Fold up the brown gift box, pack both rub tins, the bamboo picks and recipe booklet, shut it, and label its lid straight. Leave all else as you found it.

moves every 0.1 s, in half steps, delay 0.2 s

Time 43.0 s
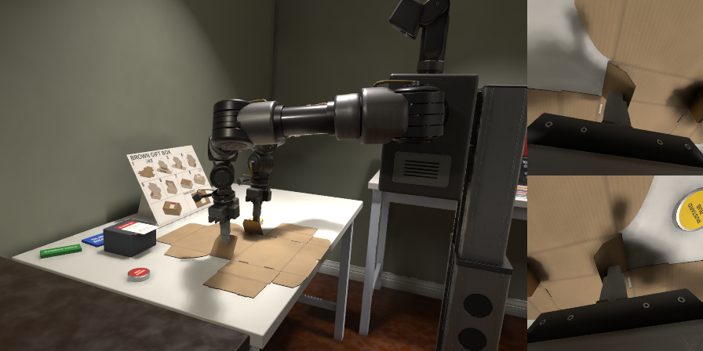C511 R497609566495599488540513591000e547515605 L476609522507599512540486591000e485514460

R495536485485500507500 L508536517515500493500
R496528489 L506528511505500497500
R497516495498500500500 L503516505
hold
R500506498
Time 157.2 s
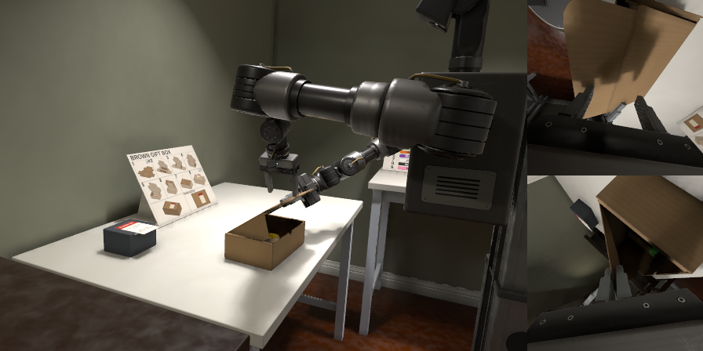C511 R520585552423533445552582476006e627532609 L519571530516594531411500546080e497495449

L503546495500502502500
R497492503 L494546499501500506488
L488536502505500513500
L489522504511500522492
L491514504514500526500
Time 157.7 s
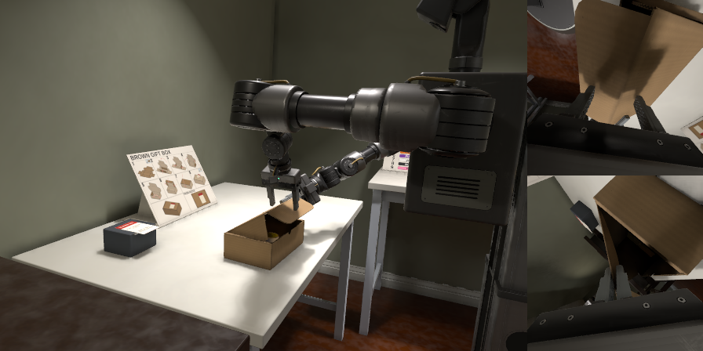C511 R520585553423534447552582477007e627532609 L520581529514594532411497546070e496503449

L490512502512500526490
L491510504511500524500
L491510504511500524490e503498503
L489510504513500524500e501496506
L491510504511500522497e504502507
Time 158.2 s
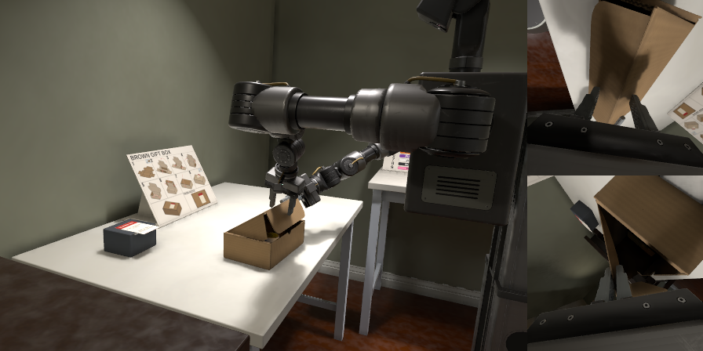C511 R520585553423534446552582476006e627532609 L517583530493590542415473545050e496504448

L492508502507500515500e501510504
L496506501e500506502
hold
hold
R503506495502500508500 L500514498504500507495
